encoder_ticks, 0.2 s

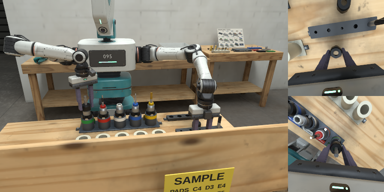R joints 114 37 -103 125 -73 81 -126, 335 -118 135, 0 0 -100, 51 -86 0, 50. L joints 105 48 -124 65 -71 74 13, 556 420 44, 1 0 -100, -2 100 0, 49. Torso joints 329. Base. Camera 1347 31 611, -91 14 -39, 14 99 1
3346,2469,879,3474,1215,2969,614,50,3240,2589,637,2786,1242,2887,2195,49,329,0,0,2048

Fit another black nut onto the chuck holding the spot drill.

3371,2459,845,3471,1224,2943,914,39,3303,2618,643,2893,1222,2926,2364,39,329,0,0,2048
